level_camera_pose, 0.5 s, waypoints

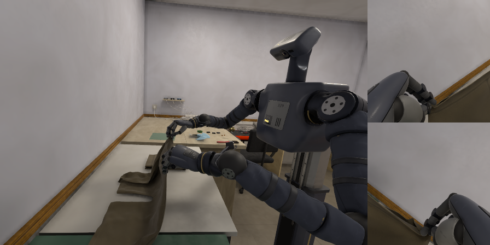R -51 263 887, -56 78 -29, -75 -62 -24, 0, tips 9 54 118, 20 40 120, 4 61 128, -12 49 121, -27 51 109. L -27 263 536, -46 75 48, 75 62 -24, 0, tips 10 -51 120, 21 -55 126, 4 -59 128, -13 -47 122, -28 -49 109. Base. Camera 532, 1 20 98, 100 -6 0
R487566472444578471425438476000t500500500i500500500m500500500r500500500l500500500 L493566384454575548575562476000t500500500i500500500m500500500r500500500l500500500 B500500500

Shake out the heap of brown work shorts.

R500580473450581469425442467000t510518489i500496498m500485492l500501500 L506580385454575548575561476000t509479488i499523490m501516492l500499500
